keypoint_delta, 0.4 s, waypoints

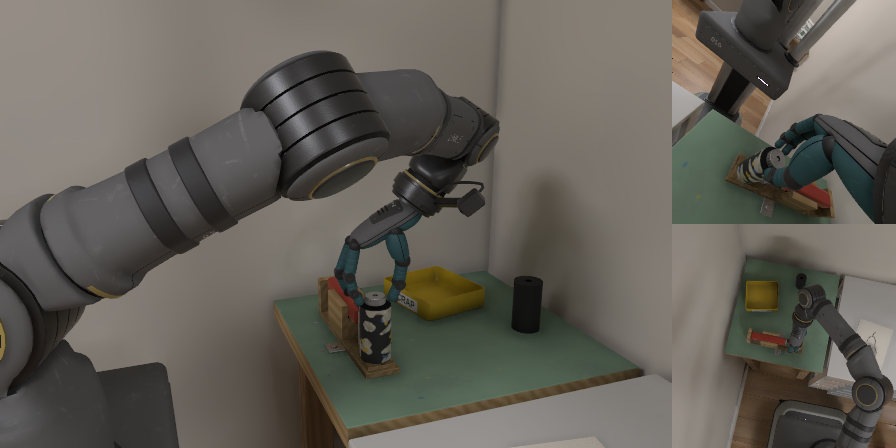R 41 290 698, 1 100 0, -100 1 -6, 29, tips 13 19 105, 20 60 106, 5 60 105. Base. Camera 388, -1 28 96, 100 2 0

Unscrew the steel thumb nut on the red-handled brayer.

R500499499480500454518500548t500500500i500499500m500500500 B500500500
